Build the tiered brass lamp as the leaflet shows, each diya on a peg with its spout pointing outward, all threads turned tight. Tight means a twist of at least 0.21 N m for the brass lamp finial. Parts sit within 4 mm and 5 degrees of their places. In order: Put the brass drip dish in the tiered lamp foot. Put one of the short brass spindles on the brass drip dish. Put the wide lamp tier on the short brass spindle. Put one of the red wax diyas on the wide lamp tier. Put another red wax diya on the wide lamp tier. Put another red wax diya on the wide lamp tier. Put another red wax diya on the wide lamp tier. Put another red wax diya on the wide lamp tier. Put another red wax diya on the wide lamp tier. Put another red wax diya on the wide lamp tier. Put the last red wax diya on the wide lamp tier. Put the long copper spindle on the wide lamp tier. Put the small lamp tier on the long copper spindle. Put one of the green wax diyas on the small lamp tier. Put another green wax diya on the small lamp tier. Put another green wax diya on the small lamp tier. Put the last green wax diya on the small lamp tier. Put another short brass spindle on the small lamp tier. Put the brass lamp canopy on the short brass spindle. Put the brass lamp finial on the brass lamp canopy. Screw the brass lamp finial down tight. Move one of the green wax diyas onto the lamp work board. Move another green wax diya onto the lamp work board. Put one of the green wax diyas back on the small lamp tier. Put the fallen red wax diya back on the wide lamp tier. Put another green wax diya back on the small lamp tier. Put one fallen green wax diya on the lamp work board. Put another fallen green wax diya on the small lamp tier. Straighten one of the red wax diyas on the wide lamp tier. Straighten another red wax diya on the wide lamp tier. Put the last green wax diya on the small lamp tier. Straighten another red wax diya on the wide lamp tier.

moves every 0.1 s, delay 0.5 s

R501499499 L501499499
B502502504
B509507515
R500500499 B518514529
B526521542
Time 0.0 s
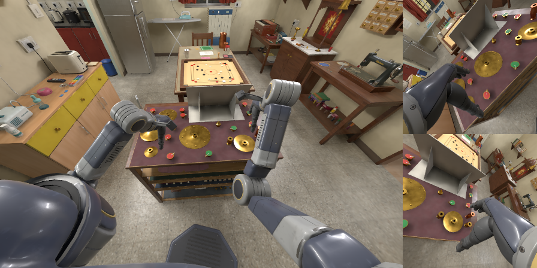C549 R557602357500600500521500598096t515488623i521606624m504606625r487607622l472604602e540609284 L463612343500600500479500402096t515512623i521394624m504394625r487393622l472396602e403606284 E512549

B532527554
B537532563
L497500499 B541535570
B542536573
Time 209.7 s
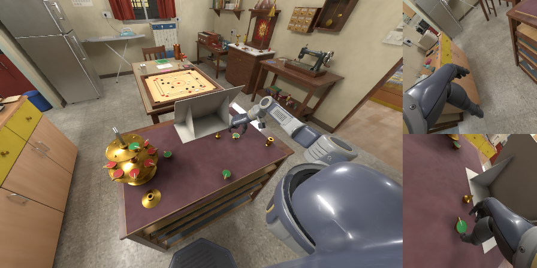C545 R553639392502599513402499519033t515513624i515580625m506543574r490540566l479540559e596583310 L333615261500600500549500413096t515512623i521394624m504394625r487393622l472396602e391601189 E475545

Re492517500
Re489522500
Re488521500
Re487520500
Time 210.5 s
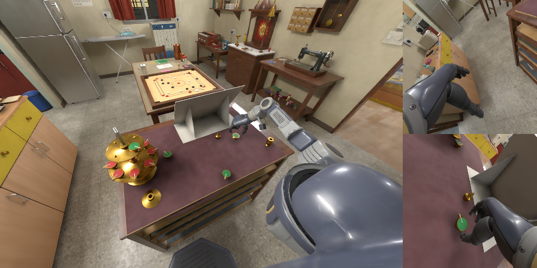C545 R554640393502599514402499518033t515513624i515580625m506543574r490540566l479540559e592591309 L333615261500600500549500413096t515512623i521394624m504394625r487393622l472396602e391601190 E475545

Re486511503
hold
R501499499
hold
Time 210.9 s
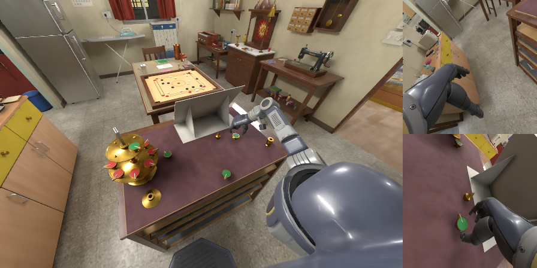C545 R554640393502599514402499518033t515513624i515580625m506543574r490540566l479540559e588598309 L333615261500600500549500413096t515512623i521394624m504394625r487393622l472396602e391601190 E475545

hold
hold
R500505498
R499511497500499499500
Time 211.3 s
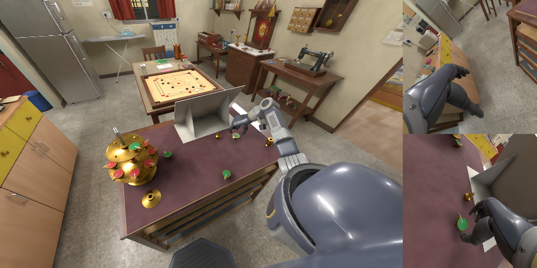C545 R554640393502599514402499518033t515513624i515580625m506543574r490540566l479540559e583603310 L333615261500600500549500413096t515512623i521394624m504394625r487393622l472396602e391601190 E475545

R499513497
R500512498
R501507499
R501502499
hold
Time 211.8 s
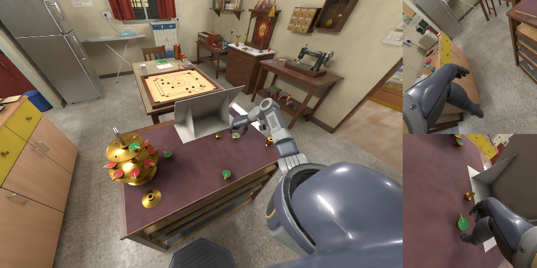C545 R554642392502599514402500518033t515513624i515580625m506543574r490540566l479540559e583603309 L333615261500600500549500413096t515512623i521394624m504394625r487393622l472396602e391601190 E475545

Rt500504500i500496500
Rt500505500i500495500
Rt500505500i500495500
Rt500504500i500495500
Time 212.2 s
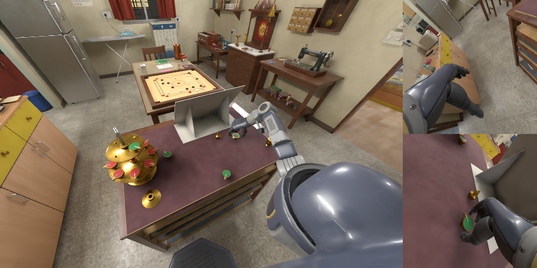C545 R554646392503599514402500517033t515513624i515580625m506543574r490540566l479540559e582605309 L333615261500600500549500413096t515512623i521394624m504394625r487393622l472396602e391601190 E475545

Rt500504500i500495500
Ri500495500
Rt500504500i500495500
Rt500501500i500498500
Rt500506499i501494499m500500499r500500499l500500499
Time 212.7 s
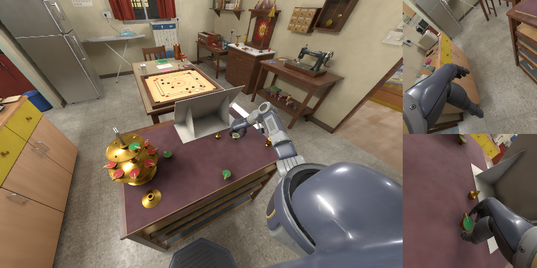C545 R554646392503599514402500518027t515518624i515575625m506543574r490540566l479540559e582605308 L333615261500600500549500413096t515512623i521394624m504394625r487393622l472396602e391601190 E475545

Rt500511498i501489498m500500497r500500497l500500497
Rt500513497i501488497
Rt501514497i501486497m500500497r500500497
Rm500500497r500500497l501501498
Rm500500497l501501498
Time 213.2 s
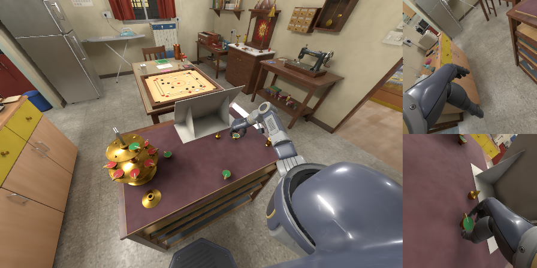C545 R554646392503599514402500518023t515520624i515572626m506543574r490540566l479540559e582605308 L333615261500600500549500413096t515512623i521394624m504394625r487393622l472396602e391601190 E475545

Rm500500497r500500497l501501498
Rm500500497r500500497l500500498
hold
R500499499m500500497r500501497l500500498
R499499499
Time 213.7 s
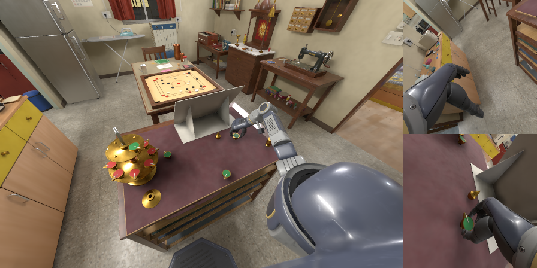C545 R554646392503599514402500518021t515521624i515571625m506543570r490540562l479540556e582605308 L333615261500600500549500413096t515512623i521394624m504394625r487393622l472396602e391601190 E475545

hold
Rm500501498r500501499l500501499
hold
hold
R500493499m500501499r499501499
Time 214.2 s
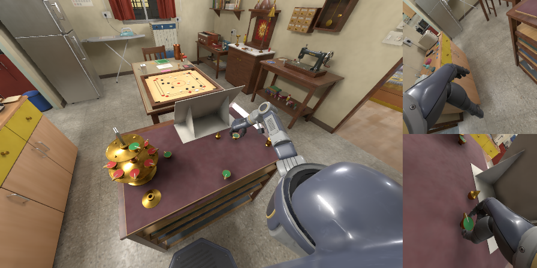C545 R554646392503599514402500518021t515521624i515571625m506544566r490540559l479540553e582605308 L333615261500600500549500413096t515512623i521394624m504394625r487393622l472396602e391601190 E475545

R499484499
R495473499500502500500
R489464497500503500500
R479460496500504501500
R470459495499506501500
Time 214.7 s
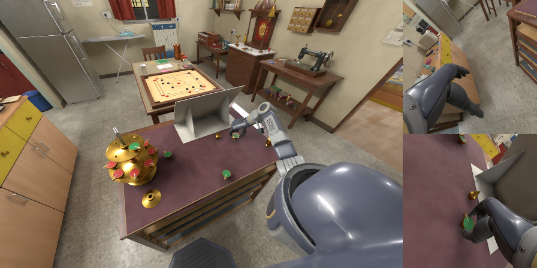C545 R553646392503599514402500518021t515521624i515571625m506545563r490542557l478542552e582605308 L333615261500600500549500413096t515512623i521394624m504394625r487393622l472396602e391601189 E475545

R463461495499507500500
R459464495500508500500e494492511
R458466494500508500500
R459466494500508500500
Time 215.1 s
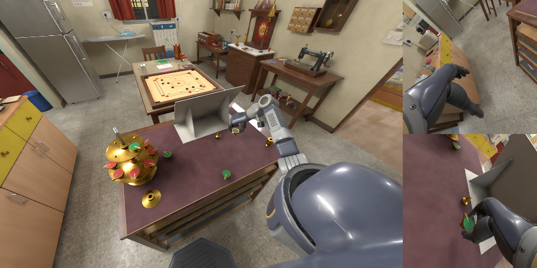C545 R548631391503599514402500522021t515521624i515571625m506545562r490542556l478542551e582603310 L333615261500600500549500413096t515512623i521394624m504394625r487393622l472396602e391601190 E475545

R459467494500508501500
R458467494500509501500
R457468493500509500500
R457470493500509500500e482480519
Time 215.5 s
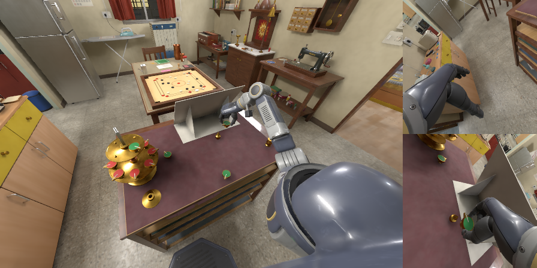C545 R533617390505599513405500531021t515521624i515571625m506545562r490542556l478542551e581600313 L333615261500600500549500413096t515512623i521394624m504394625r487393622l472396602e391601189 E475545

R456472491500509501500
R455475490500509501500
R453478488500509500500
R452481487501510500500
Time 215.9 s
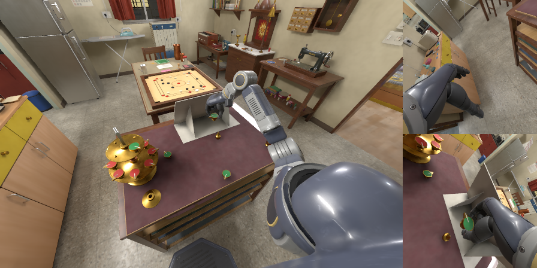C545 R515603387506599512410500543021t515521624i515571625m506545562r490542556l478542551e575595320 L333615261500600500549500413096t515512623i521394624m504394625r487393622l472396602e391601189 E475545

R451485486501511500500e467481513
R451488484500511501500
R451491483500511501500
R451494482500511500500
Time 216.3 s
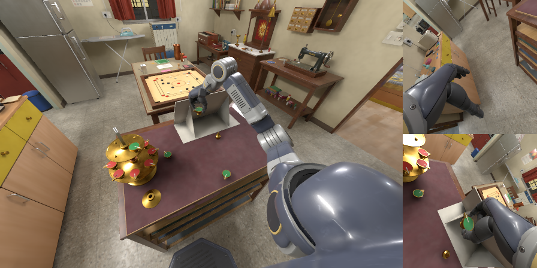C545 R495591384508599511416500555021t515521624i515571625m506545562r490542556l478542551e566587328 L333615261500600500549500413096t515512623i521394624m504394625r487393622l472396602e391601189 E475545

R451497481500511500500
R451499481500510501500e455486498
R452499481500510501500e455484495
R453499481501511500500e453484491
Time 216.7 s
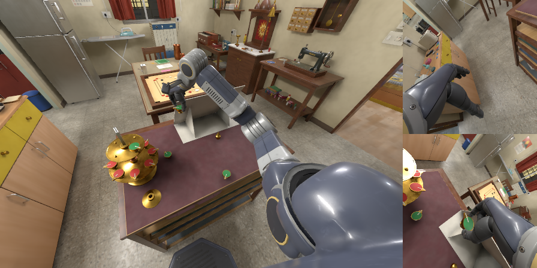C545 R470585377510599510428500569021t515521624i515571625m506545562r490542556l478542551e547578335 L333615261500600500549500413096t515512623i521394624m504394625r487393622l472396602e391601189 E475545

R452499480501511500500e450484486
R451499480500511501500e450484481
R452499478500511501500
R454499477500510500500
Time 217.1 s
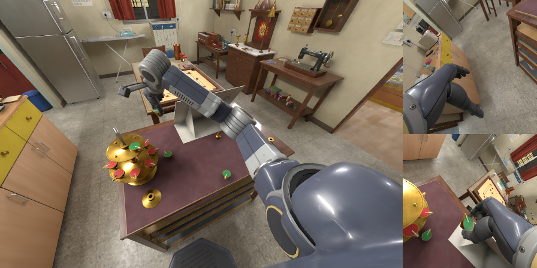C545 R451584370511599508438500578021t515521624i515571625m506545562r490542556l478542551e532573335 L333615261500600500549500413096t515512623i521394624m504394625r487393622l472396602e392601189 E475545

R456499473501510500500
R462500468501510501500
R480503462500507501500
R499507462
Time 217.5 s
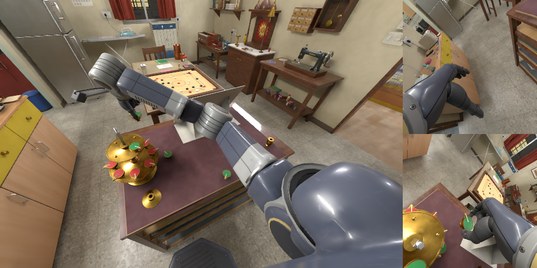C545 R430584362512599506452500588021t515521624i515571625m506545562r490542556l478542551e511566329 L333615261500600500549500413096t515512623i521394624m504394625r487393622l472396602e392601189 E475545

R508514474500501500500e503511504
R507516488e505509504
R504511495e501506501
Re499503499
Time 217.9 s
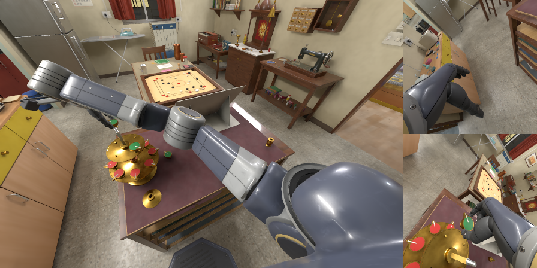C545 R411585347513599505467500594021t515521624i515571625m506545562r490542556l478542551e489559313 L333615261500600500549500413096t515512623i521394624m504394625r487393622l472396602e392601190 E475545

R501499499
hold
hold
hold
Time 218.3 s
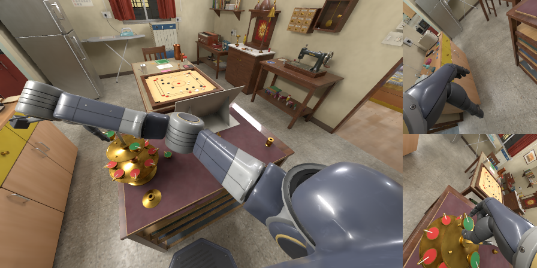C545 R412590339513599505468500595021t515521624i515571625m506545562r490542556l478542551e490563314 L333615261500600500549500413096t515512623i521394624m504394625r487393622l472396602e392601190 E475545

R503499500
R503499500
hold
hold
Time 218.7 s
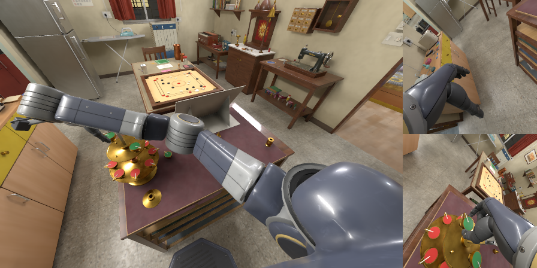C545 R413591339513599504467500595021t515521624i515571625m506545562r490542556l478542551e490564314 L333615261500600500549500413096t515512623i521394624m504394625r487393622l472396602e392601190 E475545

R502505501
R502510502
R502511502
R502509500
R502507499
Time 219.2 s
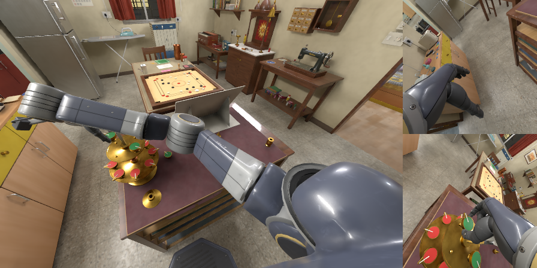C545 R413591339513599504467500595021t515521624i515571625m506545562r490542556l478542551e491564315 L333615261500600500549500413096t515512623i521394624m504394625r487393622l472396602e392601190 E475545

R501505499t501510499i502490498r500501500
R501503499t500503500i500496500
Rt500499500i500501500r500499500
Rt500498500i500502500r500499500
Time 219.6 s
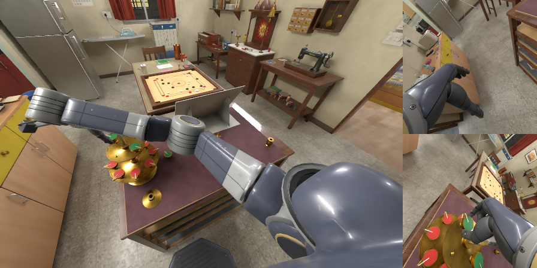C545 R413595340513599504467500595021t515521624i515571625m506545562r490542556l478542551e491566315 L333615261500600500549500413096t515512623i521394624m504394625r487393622l472396602e392601190 E475545

Rt500497500i500503500
Rt500496500i500504500
Rt500494500i500507500m500499505r500499504l500499501
Rt500496500i500505500m500498507l501497503
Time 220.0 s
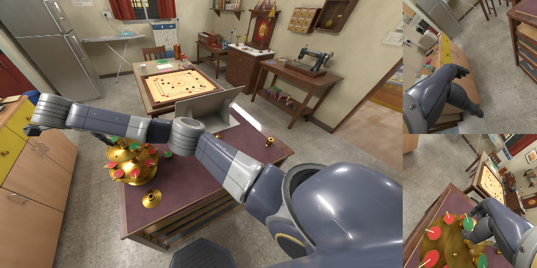C545 R413597340513599504467500595022t515521624i515571625m506545562r490543556l478542551e491568315 L333615261500600500549500413096t515512623i521394624m504394625r487393622l472396602e392601190 E475545

Rm500499508r500499507l501498505
Rm500499507l500499503
Rm500500505r500500504l500500502
Rl500500502
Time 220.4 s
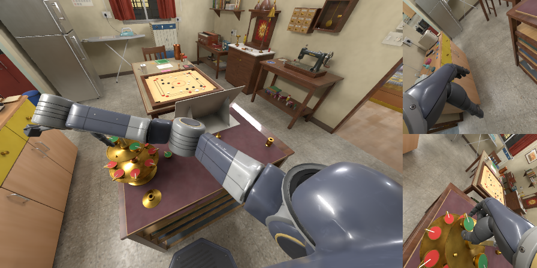C545 R413597340513599504467500595027t515518624i515574626m506545562r490542556l478542551e491568315 L333615261500600500549500413096t515512623i521394624m504394625r487393622l472396602e392601190 E475545

Rr500500502
hold
Rl501500502
Rr500500501
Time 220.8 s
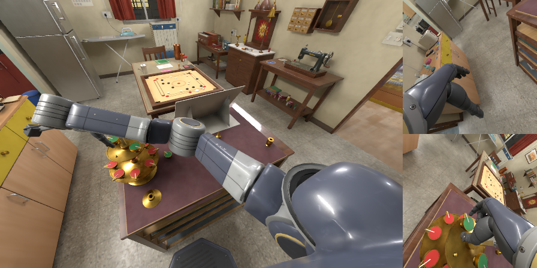C545 R413597340513599504467500595032t515514624i515579626m506544571r490540563l479539556e491568315 L333615261500600500549500413096t515512623i521394624m504394625r487393622l472396602e392601190 E475545

hold
Rl500500501
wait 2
R502487503t500499500i500501500
R502476510
R504474525
R506480540
R511488549501498501500
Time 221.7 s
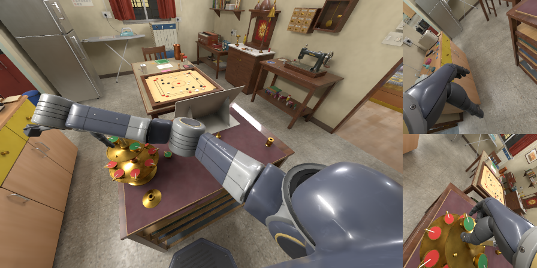C545 R413597340513599504467500595032t515514624i515579626m506543574r490540566l479539559e491568315 L333615261500600500549500413096t515512623i521394624m504394625r487393622l472396602e392601190 E475545

R518495548501495501500
R531499539500490500500
R544500527500486500500e547515534
R552500516501483501500
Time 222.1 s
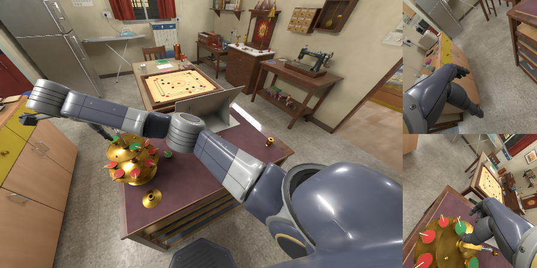C545 R413590346513599504467500595033t515513624i515580626m506543574r490540566l479539560e491563315 L333615261500600500549500413096t515512623i521394624m504394625r487393622l472396602e392601190 E475545

R554499507500482501500
R553499500500482500500
R552500496500482499500
R552501495499481499500e552520506
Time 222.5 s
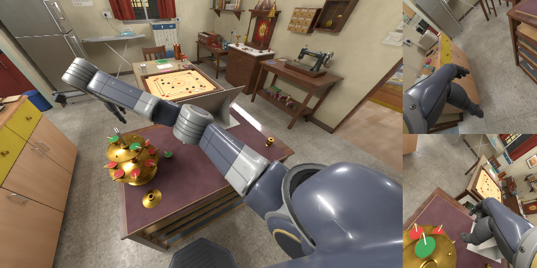C545 R421587365513599505460500592033t515513624i515580626m506543574r490540566l479539560e498562322 L333615261500600500549500413096t515512623i521394624m504394625r487393622l472396602e392601190 E475545

R552501494499481500500e551518502
R553504493499481500500e549520497
R553507491499481499500e546522492
R551511488499482500500e543524487
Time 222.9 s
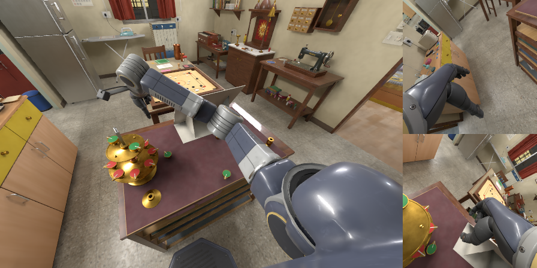C545 R443586370510599510438499578034t515513624i515580626m506543574r490540566l479539560e523571333 L333615261500600500549500413096t515512623i521394624m504394625r487393622l472396602e391601189 E475545

R550515485499482500500
R549519483500482499500
R547523481500483499500
R543527479499484500500
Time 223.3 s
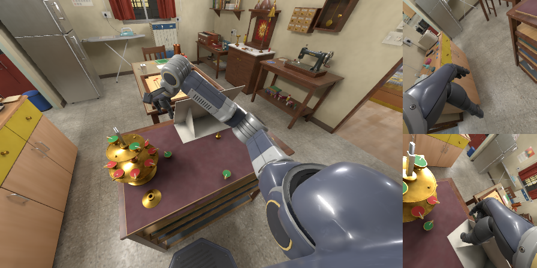C545 R465587368507599512418499557034t515513624i515580626m506543574r490540566l479539560e546580334 L333615261500600500549500413096t515512623i521394624m504394625r487393622l472396602e391601189 E475545

R540530477499485500500
R537533475499486499500
R534535475499487499500e519528462
R533536474499488499500
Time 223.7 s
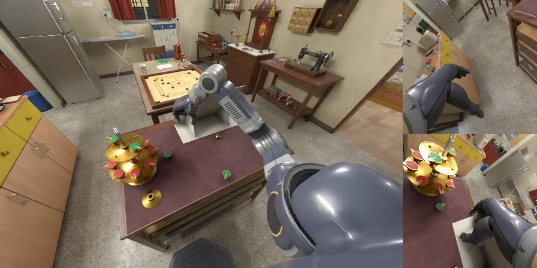C545 R486594362504599514406499533034t515513624i515580626m506543574r490540566l479539560e564592326 L333615261500600500549500413096t515512623i521394624m504394625r487393622l472396602e391601190 E475545

R533536474499488499500
R532535474499488499500
R532535475500488500500e503521456
R532536475500488500500e507514456
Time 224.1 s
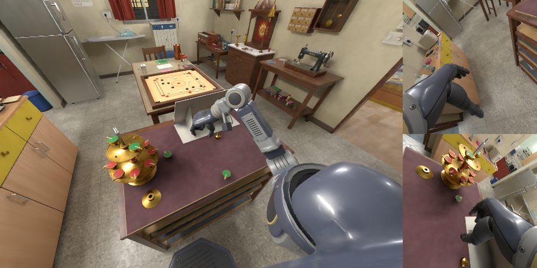C545 R503607352501599515401499511034t515513624i515580626m506543574r490540566l479539560e576607311 L333615261500600500549500413096t515512623i521394624m504394625r487393622l472396602e391601190 E475545

R530535476500488499500e504511459
R523530482500491499500e497510468
R515524489500495500500e494508478
R507513495499498500500e496504490
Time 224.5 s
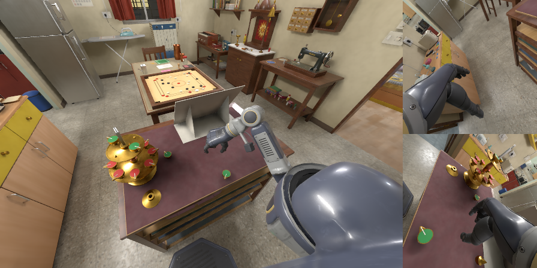C545 R517622341499599514400500493034t515513624i515580626m506543574r490540566l479539560e580619292 L333615261500600500549500413096t515512623i521394624m504394625r487393622l472396602e391601190 E475545

R503504498
hold
hold
R501505497
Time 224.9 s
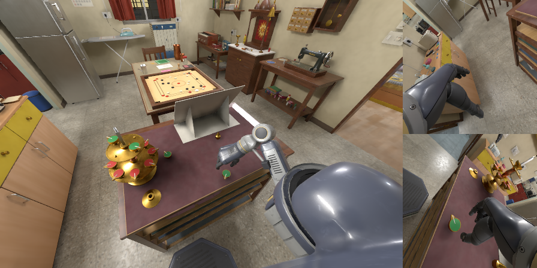C545 R529637332496599514403500477034t515513624i515580626m506543574r490540566l479539560e580625274 L333615261500600500549500413096t515512623i521394624m504394625r487393622l472396602e391601190 E475545

R502510494
R501512495
R501511498
R501507499
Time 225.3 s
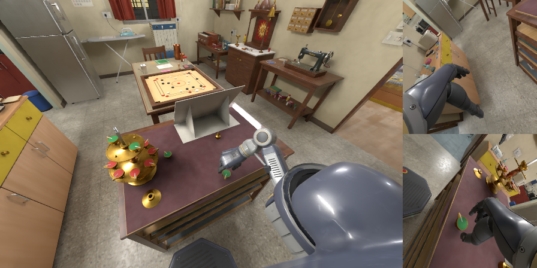C545 R531640330496599513403499475034t515513624i515580626m506543574r490540566l479539560e579626271 L333615261500600500549500413096t515512623i521394624m504394625r487393622l472396602e391601190 E475545

R501502500
R500500500501499500500
Rt500505500i500495500
R501499499500500500500
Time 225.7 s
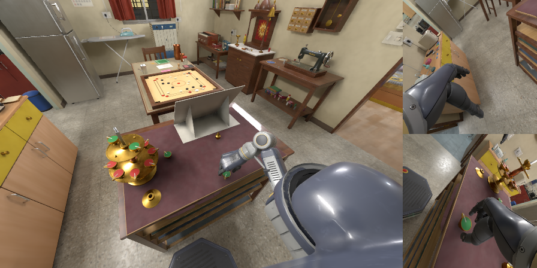C545 R531645329496599513403499475034t515513624i515580626m506543574r490540566l479539560e576628267 L333615261500600500549500413096t515512623i521394624m504394625r487393622l472396602e391601190 E475545

Rt500505500i500495500
Rt500504500i500494500
Rt500504500i500494500
Rt500504500i500494500
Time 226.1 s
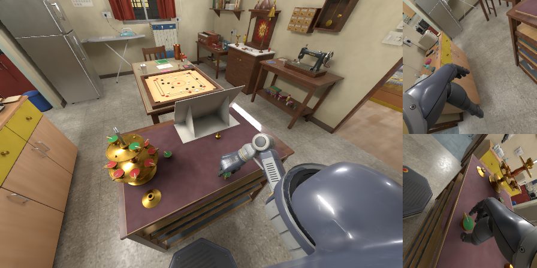C545 R531646329496599514403500475034t515513624i515580626m506543574r490540566l479539560e576628267 L333615261500600500549500413096t515512623i521394624m504394625r487393622l472396602e391601190 E475545

Rt500504500i500498500
Ri501495499
Rt501508499i501490498m500500498r500500498l500500498
Rt501512497i502485496m500500497r500500497l501500497
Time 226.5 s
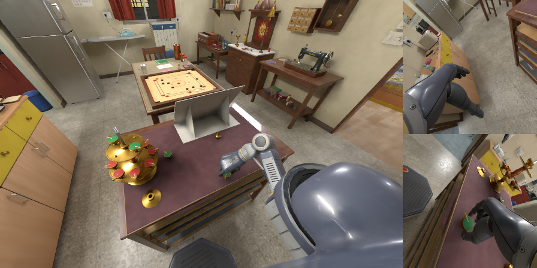C545 R531646329496599514403500475026t515518624i515574626m506543574r490540566l479539560e576628267 L333615261500600500549500413096t515512623i521394624m504394625r487393622l472396602e391601190 E475545

Rt501513497m500500497
Rt501515497i501485497m500500497r500500497l501501497
Ri501486497m500500497r500500497
Rm500500497l500500498
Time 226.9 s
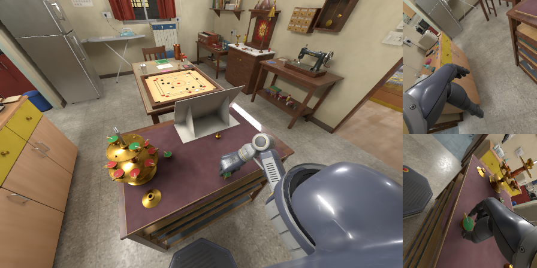C545 R531646329496599514403500475022t515520625i515572626m506543574r490540566l479539560e576628267 L333615261500600500549500413096t515512623i521394624m504394625r487393622l472396602e391601190 E475545

Rt501514497m500500497r500500497l500500498
R501499499
R500493499m500500497r500501497l500501498
R499485499
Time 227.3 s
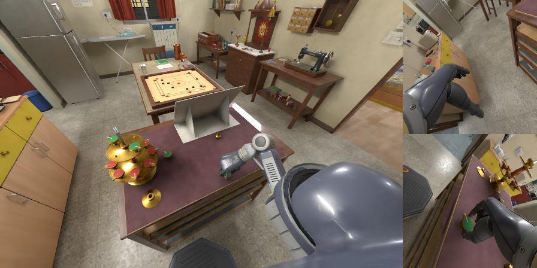C545 R531646329496599514403500475021t515520624i515569625m506543570r490540563l479539557e576628267 L333615261500600500549500413096t515512623i521394624m504394625r487393622l472396602e391601190 E475545

R494474498
R486464496m500501498r500501498l500501498
R474462493e518484531
R464464490500499500500e518479536
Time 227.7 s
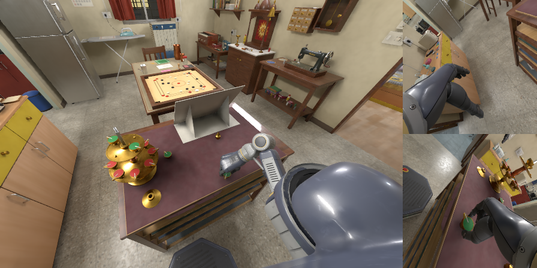C545 R531646329496599514403500475021t515520624i514569626m506544567r490540560l479540554e576628267 L333615261500600500549500413096t515512623i521394624m504394625r487393622l472396602e391601190 E475545

R457468488e507481540
R454472488r499501499e495484543
R453474487500499501500e488484546
R454473488e482481549
